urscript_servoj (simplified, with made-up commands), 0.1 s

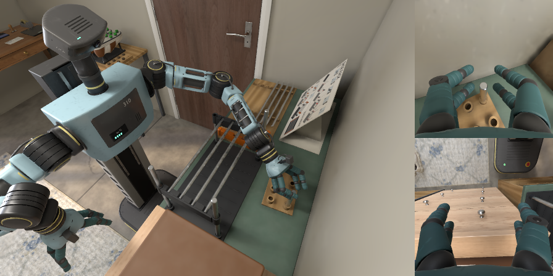R joints 137 96 -110 135 -74 111 133, 302 -341 255, 0 0 -100, 0 100 0, 112, tips 19 -66 131, 19 66 131, -19 66 131, -19 -66 131. L joints 73 36 -83 76 38 -31 136, 733 148 151, 83 -26 -50, -30 -95 0, 34, tips 19 25 131, 19 -25 131, -19 -25 131, -19 25 131. Torso joints 618. Base. Camera 707 -274 835, -41 52 -75, 83 55 -7
right: servoj([2.3842, 1.6765, -1.9257, 2.3587, -1.2927, 1.9435, 2.3207])
right: rq_move(0)
right: set_thumb([0.019, -0.066, 0.131])
right: set_index([0.019, 0.066, 0.131])
right: set_middle([-0.019, 0.066, 0.131])
right: set_ring([-0.019, -0.066, 0.131])
left: servoj([1.2753, 0.6363, -1.4478, 1.3286, 0.6703, -0.5472, 2.3773])
left: rq_move(178)
left: set_thumb([0.019, 0.025, 0.131])
left: set_index([0.019, -0.025, 0.131])
left: set_middle([-0.019, -0.025, 0.131])
left: set_ring([-0.019, 0.025, 0.131])
set_torso([0.618])
set_base([0.000, 0.000, 0.0000])

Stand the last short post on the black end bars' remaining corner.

left: servoj([1.2656, 0.6318, -1.4462, 1.3210, 0.6598, -0.5406, 2.3814])
left: set_thumb([0.019, 0.024, 0.131])
set_base([0.000, 0.000, 0.0001])
